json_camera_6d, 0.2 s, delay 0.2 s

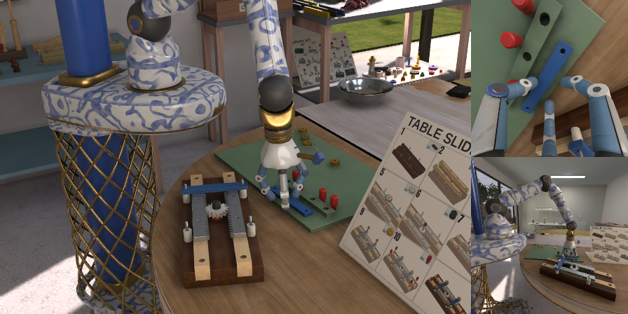R 109 91 1294, 11 88 46, -86 31 -40, 44, tips 0 -30 146, 26 15 146, -26 15 147. Base. Camera 1426, -4 -90 -42
{"arm": {"position": [0.109, 0.091, 1.294], "rotation": [0.493, 0.350, -0.796, -0.863, 0.313, -0.397], "gripper": 0.044, "thumb": [0.000, -0.030, 0.146], "index": [0.026, 0.015, 0.146], "middle": [-0.026, 0.015, 0.147]}, "base": [0.000, 0.000, 0.000]}

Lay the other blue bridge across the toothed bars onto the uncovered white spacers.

{"arm": {"position": [0.107, 0.092, 1.293], "rotation": [0.493, 0.351, -0.796, -0.863, 0.312, -0.397], "gripper": 0.045, "thumb": [0.000, -0.031, 0.147], "index": [0.026, 0.015, 0.146], "middle": [-0.026, 0.015, 0.147]}, "base": [0.000, 0.000, 0.000]}
